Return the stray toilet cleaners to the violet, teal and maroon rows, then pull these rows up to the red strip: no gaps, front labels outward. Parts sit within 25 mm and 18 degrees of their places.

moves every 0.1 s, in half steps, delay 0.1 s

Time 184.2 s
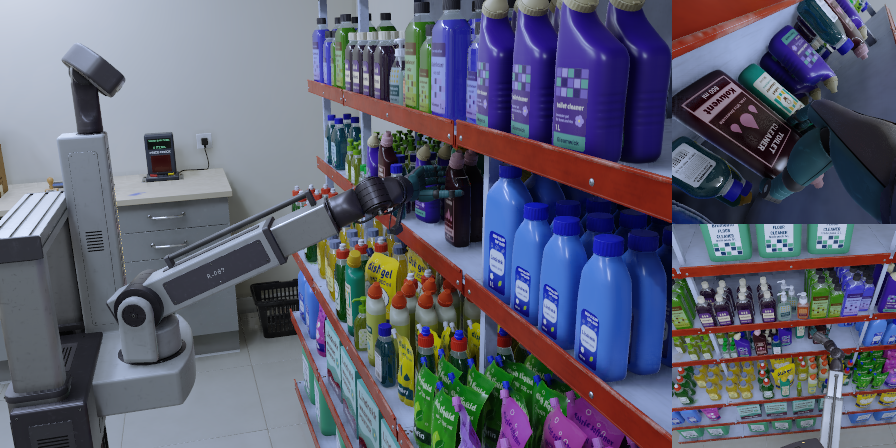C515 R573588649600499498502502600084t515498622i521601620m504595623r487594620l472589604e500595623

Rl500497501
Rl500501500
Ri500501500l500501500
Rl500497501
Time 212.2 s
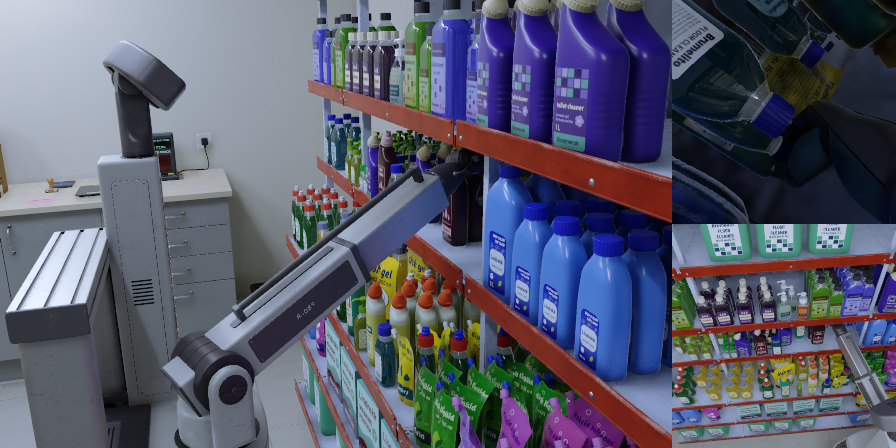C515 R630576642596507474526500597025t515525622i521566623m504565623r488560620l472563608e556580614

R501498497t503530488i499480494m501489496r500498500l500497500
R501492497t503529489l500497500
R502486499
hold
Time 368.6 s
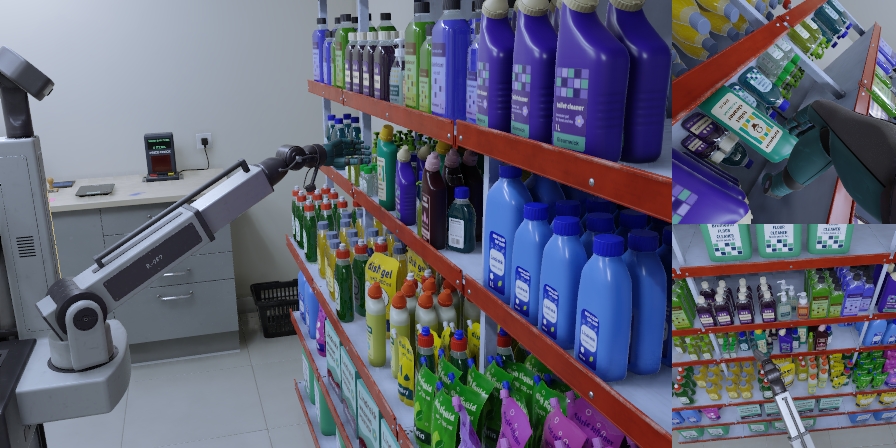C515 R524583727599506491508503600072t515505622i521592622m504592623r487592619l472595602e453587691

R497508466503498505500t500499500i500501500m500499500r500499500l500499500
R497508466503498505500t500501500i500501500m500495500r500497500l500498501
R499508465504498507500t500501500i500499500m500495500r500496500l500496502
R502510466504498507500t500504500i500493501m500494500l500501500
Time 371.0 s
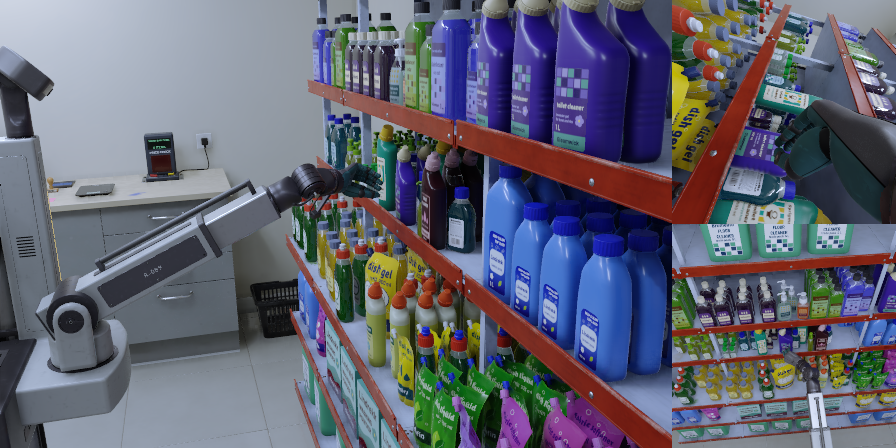C515 R529600689591540513496477597007t515537622i521559622m504558623r487557620l472560608e464593649

R519518466505498508500t500502501i500496499m500496500r500494500
R527524457508496509500t500505500i500497499m500495500l501494499
R539528446509496511500t500505500i500502500m500495500
R550532444507496510500t500505500i500501500m500496500
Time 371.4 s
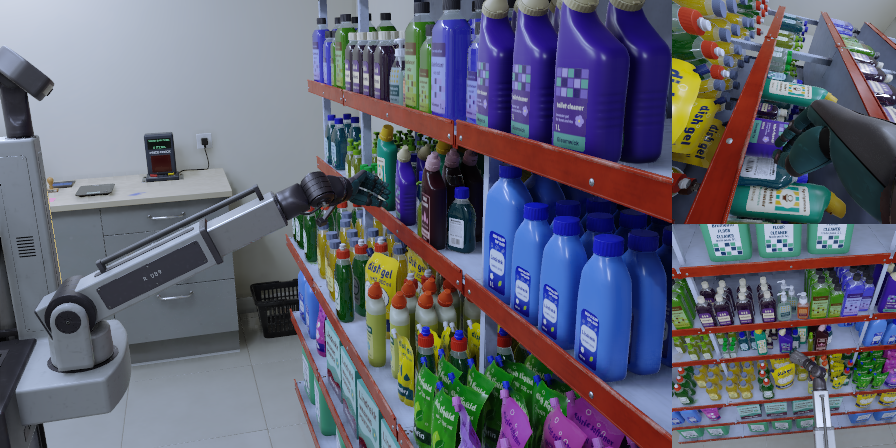C515 R535604680588545518495472596000t515541622i521556621m504553623r487552620l472554607e471597640

R559530462504496507500i500504501
R562524481
R558520494
R549514502
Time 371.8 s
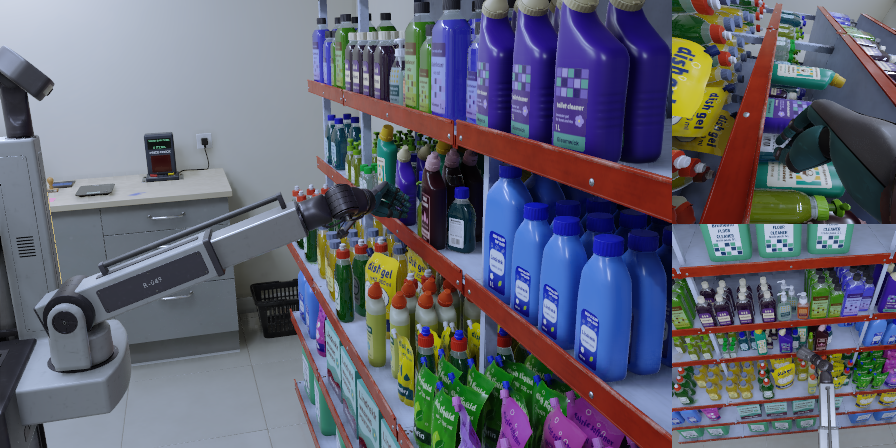C515 R548610675586547520494469595000t515543622i521560622m504552623r487552620l473553607e485600635

R528508503
hold
hold
hold
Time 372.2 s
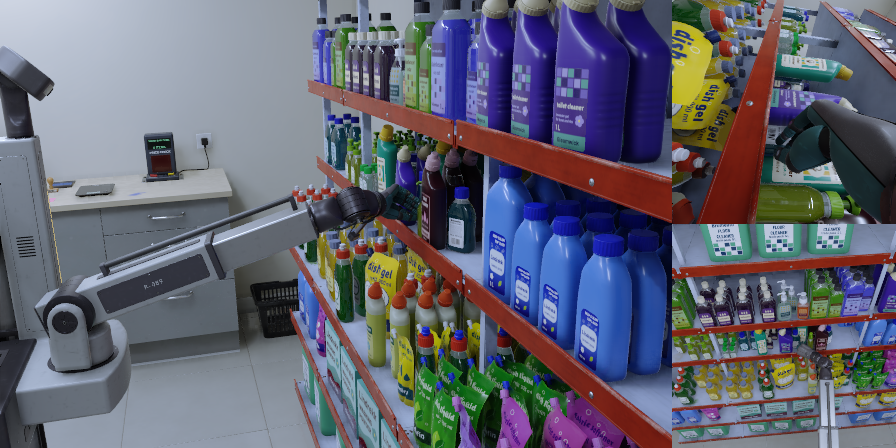C515 R551611676586547520494470595000t515543622i521560622m504552623r487552620l473553607e488601636

hold
R509500503t500505498i500502500m500498499l500501500
R519500507500502500500t501515493i500496499m501495498
R516500506t503524486i499490497m501492496
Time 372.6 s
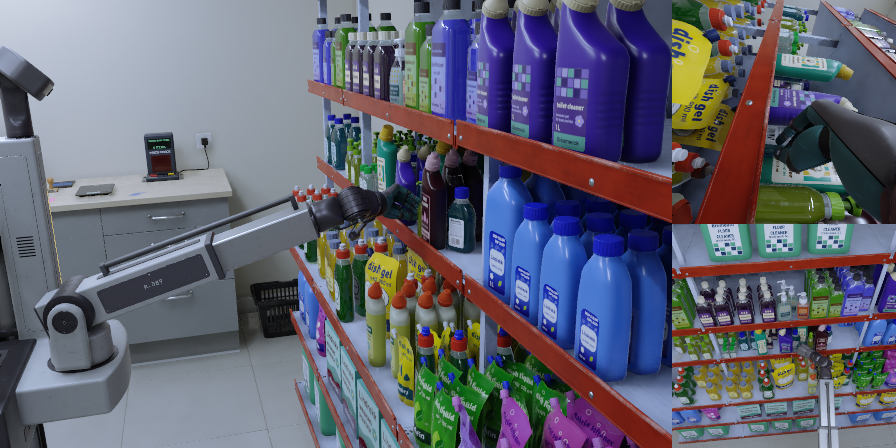C515 R553611677586547519495470595000t516549620i521560622m504551623r487552620l473554607e490601637

R509500503t504527483i499486496m501491495
R508500502t502516491i499491498m500494497
R509500503t500506497i500496499m500498499r500501500
R509500503t499496501i500501500m500501501
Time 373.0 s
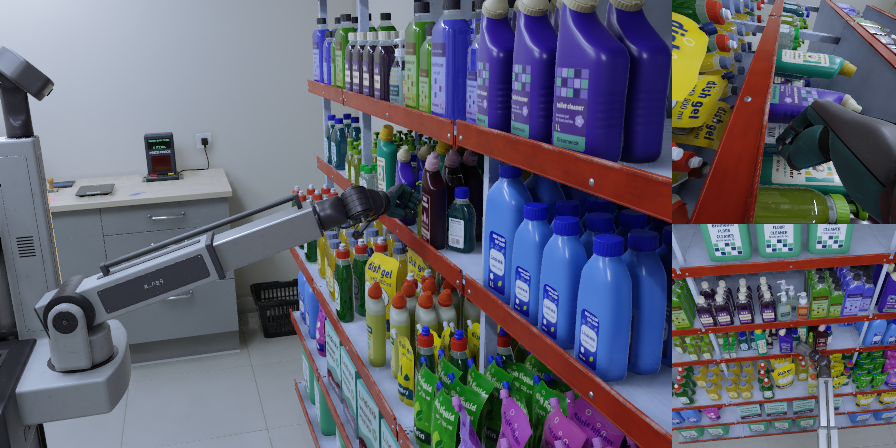C515 R554611678586547519495470595000t516552619i521560622m504548621r488550619l473554607e491601638

R509500503t499496501m500502501r500501500l500499500
R509500503
R509500503i500502500
R508502502
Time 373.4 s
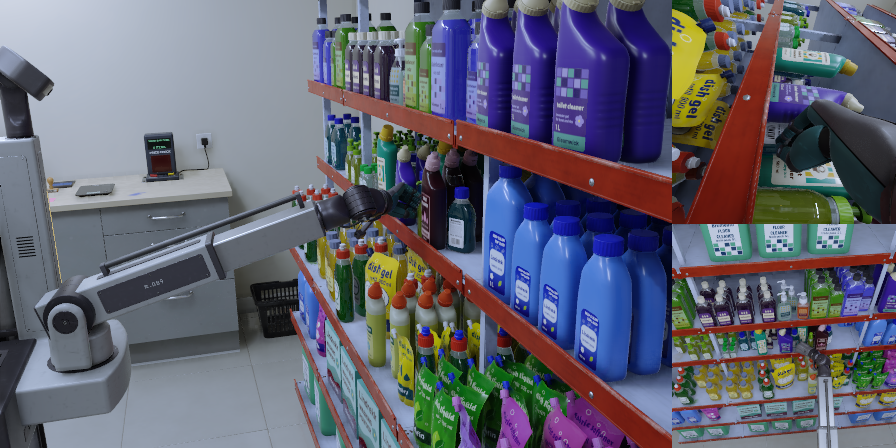C515 R556611678586547519495470595000t516549619i521560622m504549622r488551619l472553607e493601638

hold
hold
Ri500501500
R496500498
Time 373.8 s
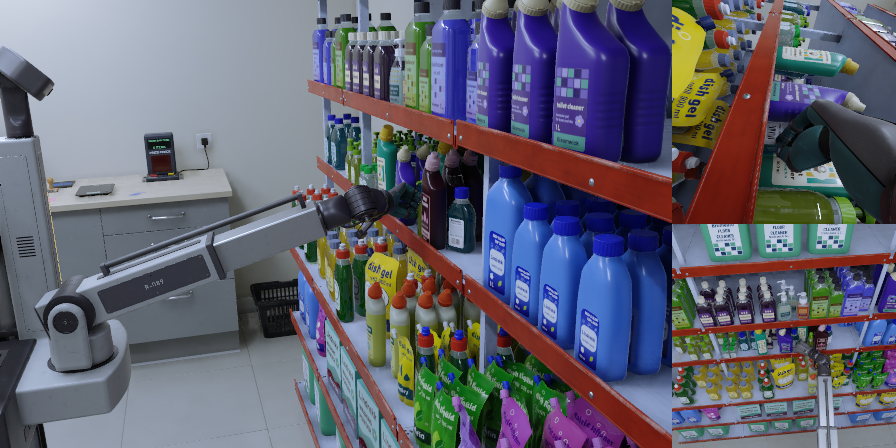C515 R556611679586547519495470595000t516549619i521561623m504549622r488551619l472553607e493601638

R490500495
R483498492i500499500
R479496490
R479496490
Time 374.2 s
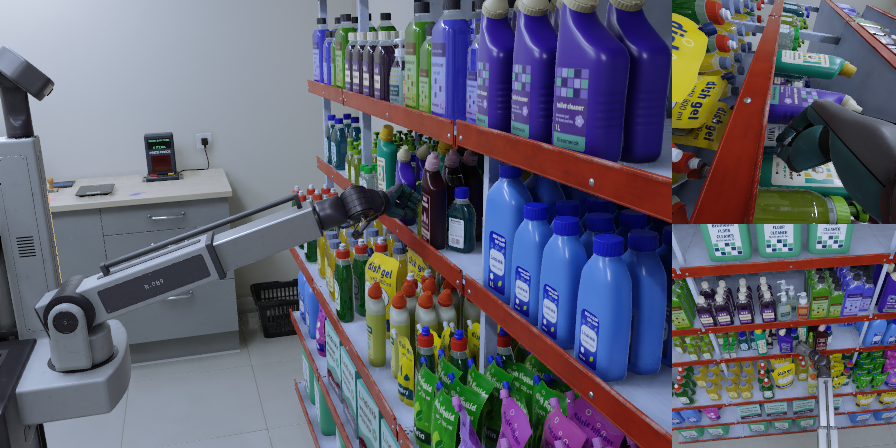C515 R552611677586547519495470595000t516549619i521562623m504549622r488551619l472553607e489601637

R486496493
R492498495i500499500
hold
Rt498498501
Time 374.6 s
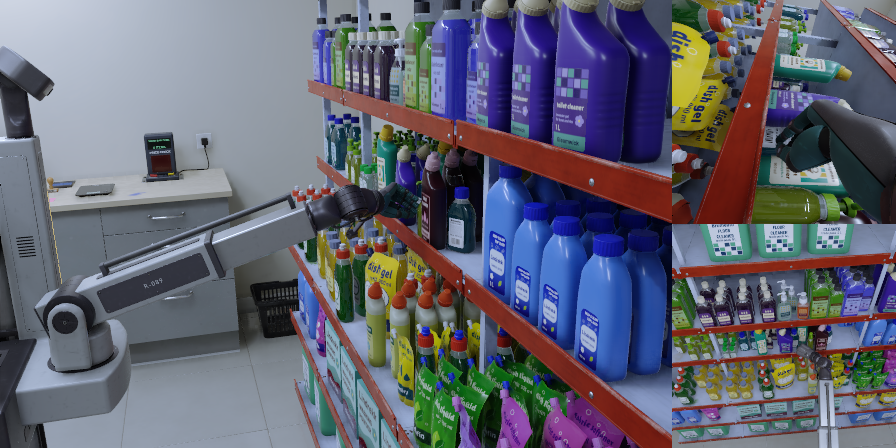C515 R550610676586547519495470595000t516549619i521561623m504549622r488551619l472553607e487601636

hold
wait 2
R484488505495498496500
R470476510493498493500
R472480509494498494500t498496502i500498500m500503501r500502500l500502500
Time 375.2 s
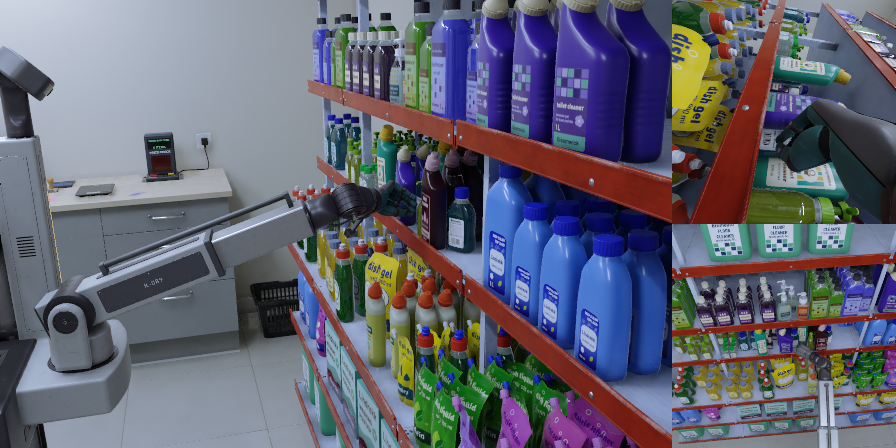C515 R547608677587545519494473596000t516549619i521561623m504549622r488551619l472553607e484598637

R482490505495498496500t498492502i500496499m500506501r500504500l500504501
R491494504t498486503i500499500m500506500r500509500l500507501
R495496503499500498500t498490502i500496499m500506501r500504500l500504501
R495498503496500498500t499492501i500501500m500507500r500505500l500505500
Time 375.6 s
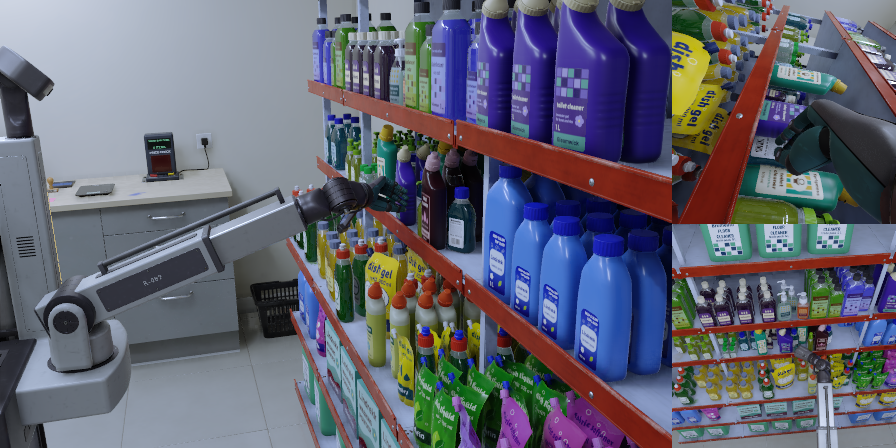C515 R544606678588543518492475597003t514538622i521559622m504555622r488558619l472559608e481597638

R495498503t500497500i499500500m500504501r500501500l500503500
R495498503498500497500t500495500i500505501m500506500r500505500l501503500
R495498503498500497500t501498500i500503501m500503500r500502500l500504500
R495498503496500498500t501495500i500505501m500505500r500505500l500505500
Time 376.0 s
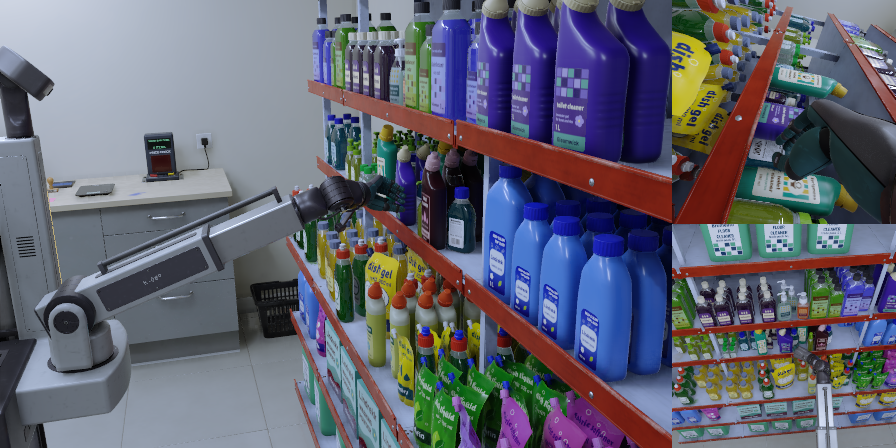C515 R542605679589542517492478597012t514534622i521561623m504561623r488562619l473563608e479597640

R495498503t501499500i500501500m500501500r500501500l500502500
R495498503499500498500t500496500i500503500m500504500r500504500l500503500
R495498503498500497500t500499500i500501500m500501500r500501500l500501500
R495498503496498498500t500496500i500504500m500504500r500504500l500504500
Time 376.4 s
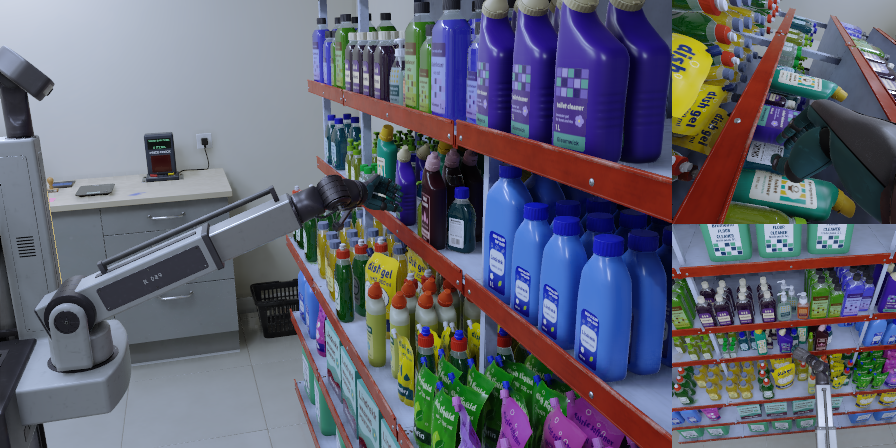C515 R541605681590540516491480598019t515531622i521565623m504565623r488565619l472567608e477596641

R495498503496498498500t500498500i500502500m500501500r500501500l500502500
R497498502496500498500t500495500i500504500m500505500r500505500l500504500
R497498502496500498500t500499500i500501500m500501500r500501500l500501500
R496498505498500497500t500496500i500504500m500504500r500504500l500504500
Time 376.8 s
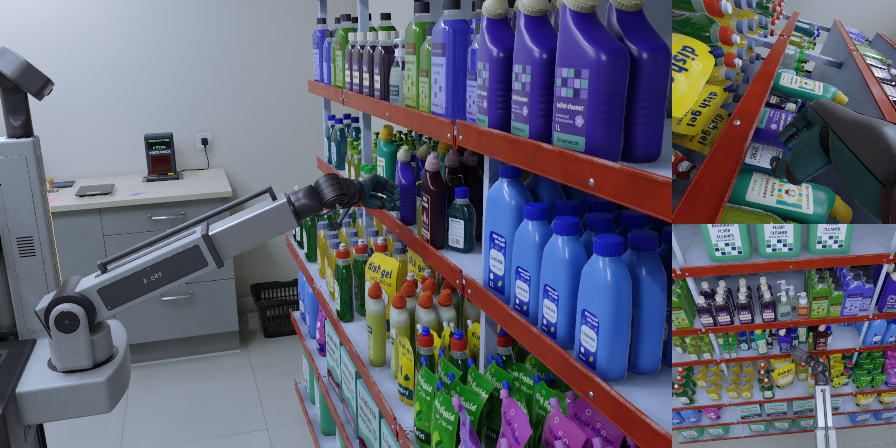C515 R540605681591540516490483598026t515527622i521568623m504568623r488569619l472570608e476596642

R496500505498500497500t500499500i500502500m500501500r500501500l500502500
R496500505496500498500t500495500i500505500m500505500r500505500l500505500
R496498505t500498500i500501500m500501500r500501500l500501500
R494498506496500498500t500495500i500504500m500504500r500504500l500504500
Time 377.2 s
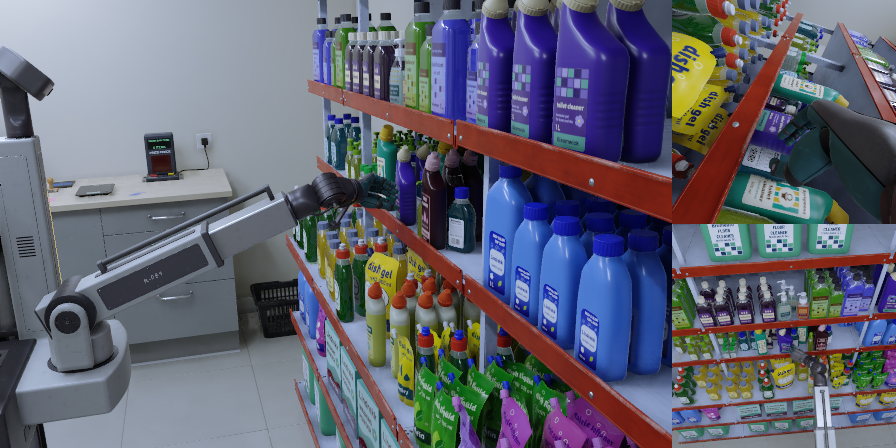C515 R539604683591538515490486598033t515524622i521572623m504572623r488572619l472574608e475595643

R494500506495502496500t500498500i500501500m500501500r500501500l500501500
R497500507496502498500t500495500i500504500m500505500r500505500l500504499
R495498508495500496500t500499500i500501500m500501500r500501500l500501500
R494498516491502494500t500496500i500504500m500504500r500504500l500504499
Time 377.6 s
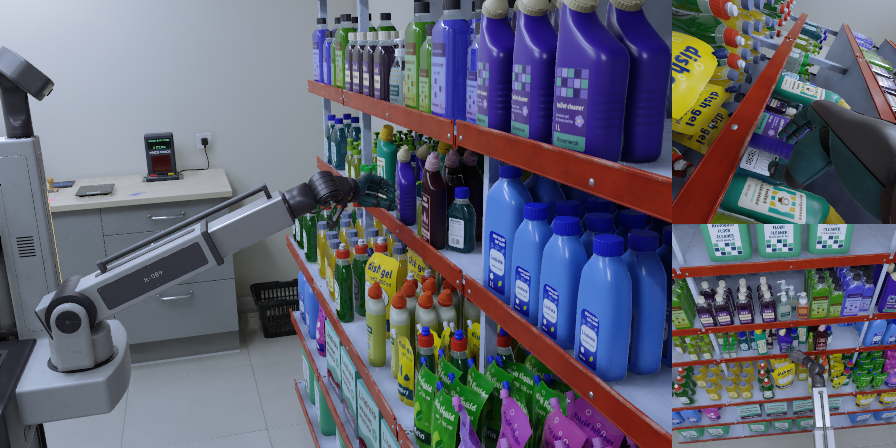C515 R537604684593536513491490599039t515520622i521575623m504575623r487575619l472577607e473595646

R492498524490504492500t500499500i500501500m500501500r500501500l500501500
R494498523490504492500t500496500i500505500m500504500r500505500l500504499
R498498518491504494500t501499500i500501500m500501500r500501500l500501500
R500500514492502495500t501496500i500504500m500504500r500504500l500504499
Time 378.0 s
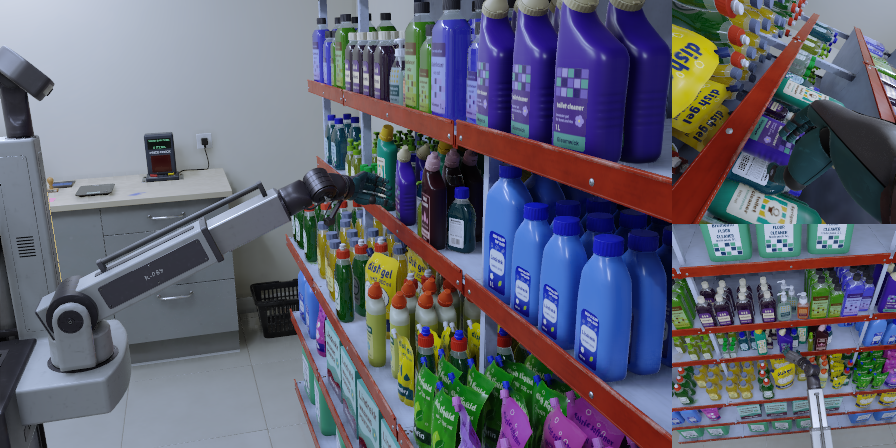C515 R536603690595531507493498600045t515518622i521578623m504578623r487579619l472580607e469595652

R500500512495502496500t500499500i500501500m500501500r500501500l500501500
R501500509496502498500t500496500i500504500m500504500r500504500l500504499
R502500506496502498500t500498500i500502500m500501500r500501500l500501500
R502500506496502498500t500495500i500505500m500505500r500505500l500504499
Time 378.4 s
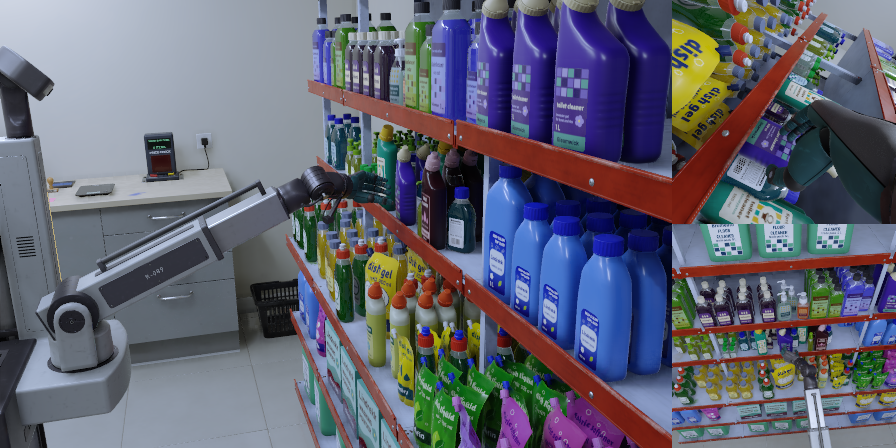C515 R536603691596529504495502600051t515515622i521581623m504581623r487581619l472583606e469595655

R503500508496502498500t500498500i500501500m500502500r500501500l500501500
R504500507496504498500t500495500i500504500m500505500r500505500l500504499
R504500509496504498500t500498500i500501500m500501500r500501500l500502500
R505500511495504496500t500495500i500505500m500504500r500505500l500504499
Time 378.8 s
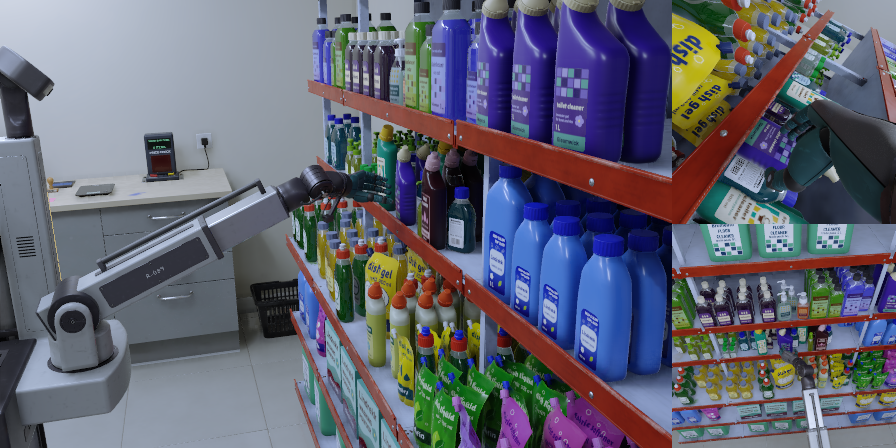C515 R536603694596527501497505600059t515510622i521584623m504585623r487585619l472586605e468594658

R507500510495504496500t500498500i500502500m500501500r500502500l500502499
R505500508496504498500t500496500i500504500m500505500r500505500l500504499
R507500507496504498500t500498500i500501500m500502500r500502500l500502499
R507500507496504498500t500495500i500505499m500505500r500505500l500504499
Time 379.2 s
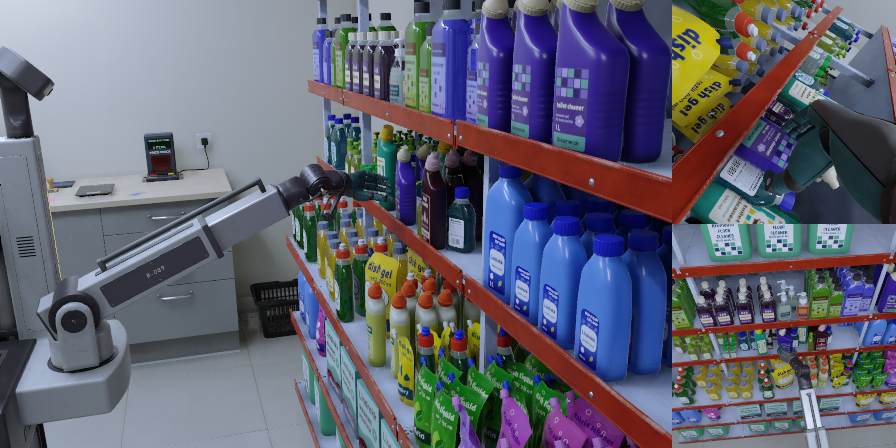C515 R538603696597525497501509600067t515507622i521588623m504588623r487589620l472590604e468594662

R507500507496504498500t500498500i500501500m500502500r500501500l500501500
R506500506496504498500t500496500i500504499m500505500r500504500l500503499
R508500505497504499500t500499500i500501500m500501500r500501500l500501500
R509500503497506499500t500496500i500504499m500504500r500504500l500503499
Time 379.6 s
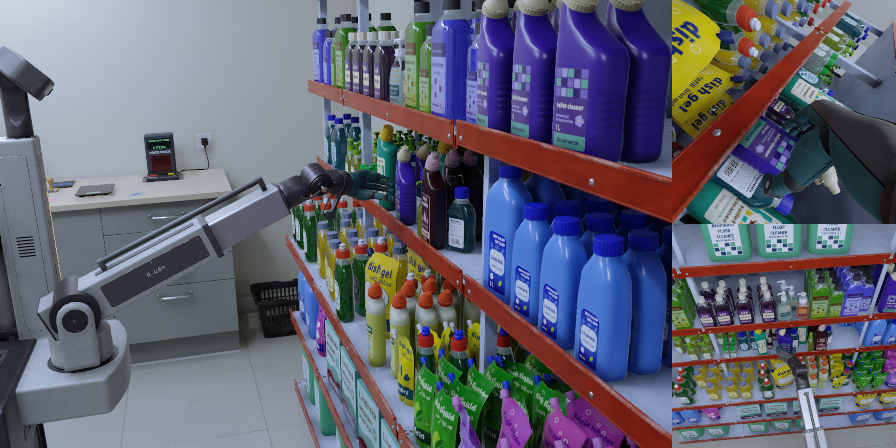C515 R539603697597523493504511599073t515503622i521592622m504592623r487592620l472592603e468594665

R510500505496506498500t500498500i500502500m500501500r500502500
R509500506496504498500t500495500i500505499m500505500r500505500l500504498
R510502505497504499500t500498500i500501500m500502500r500501500l500501499
R518502505494508499500t500495500i500504499m500505500r500504500l500503499
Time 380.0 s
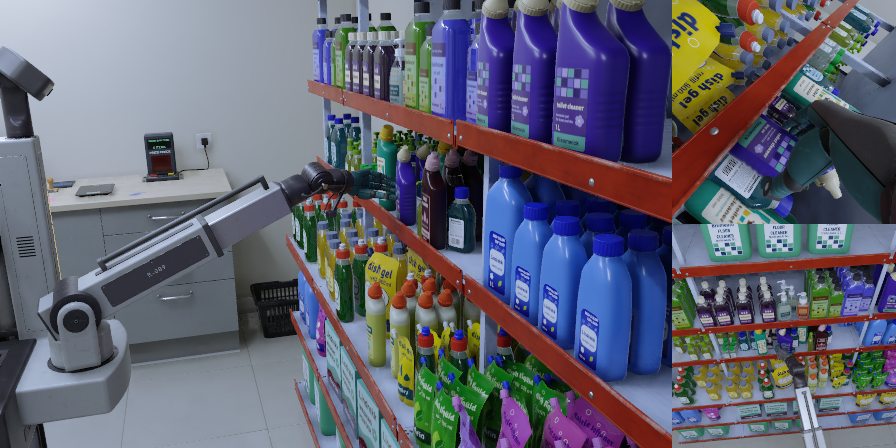C515 R540603699597522489508514599081t515500622i521595621m504596623r487596620l472595602e469594668

R524502508494510499500t500498500i500501500m500502500r500502500l500501499
R537502509493514497500t500495500i500504499m500505500r500505500l500503499
R548504512493518497500t500493500i500506498m500508500l500505497
R547504510496518498500t500490499i500511496m500510498r500509498l500508496
